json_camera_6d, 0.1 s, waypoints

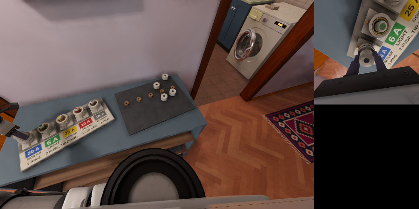R -619 142 570, 0 60 80, 95 24 -18, 39. Base. Camera 1423, 0 -60 -80
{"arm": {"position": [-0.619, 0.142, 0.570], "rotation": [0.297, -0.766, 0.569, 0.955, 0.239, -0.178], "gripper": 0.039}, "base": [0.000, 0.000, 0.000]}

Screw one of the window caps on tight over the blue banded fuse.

{"arm": {"position": [-0.619, 0.142, 0.569], "rotation": [0.350, -0.752, 0.559, 0.937, 0.280, -0.209], "gripper": 0.031}, "base": [0.000, 0.000, 0.000]}
